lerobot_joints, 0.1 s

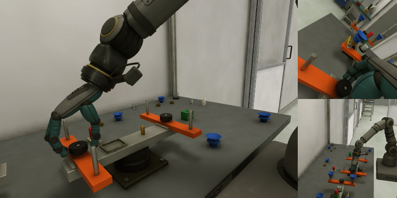R joints -11 12 25 115 36 30 -68, 367 305 96, 0 -2 -100, 26 97 -2, 39, tips 12 13 105, 18 65 105, 3 65 105. Torso joints 519. Base. Camera 58 380 247, 76 -61 -23, -63 -77 -6
{"j1.pos": -11.3, "j2.pos": 12.1, "j3.pos": 25.1, "j4.pos": 114.9, "j5.pos": 35.9, "j6.pos": 30.3, "j7.pos": -68.0, "grip.pos": 48, "thumb_x.pos": 12.3, "thumb_y.pos": 13.5, "thumb_z.pos": 104.5, "index_x.pos": 18.0, "index_y.pos": 64.7, "index_z.pos": 105.0, "middle_x.pos": 3.4, "middle_y.pos": 64.8, "middle_z.pos": 105.2, "t1.pos": 519.1, "forward.pos": 0.0, "left.pos": 0.0, "turn_left.pos": 0.0}

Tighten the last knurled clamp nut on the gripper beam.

{"j1.pos": -6.4, "j2.pos": 25.1, "j3.pos": 29.0, "j4.pos": 99.2, "j5.pos": 30.5, "j6.pos": 54.5, "j7.pos": -95.4, "grip.pos": 48, "thumb_x.pos": 12.4, "thumb_y.pos": 13.6, "thumb_z.pos": 104.5, "index_x.pos": 18.1, "index_y.pos": 64.8, "index_z.pos": 105.0, "middle_x.pos": 3.4, "middle_y.pos": 64.4, "middle_z.pos": 105.2, "t1.pos": 519.1, "forward.pos": 0.0, "left.pos": 0.0, "turn_left.pos": 0.0}
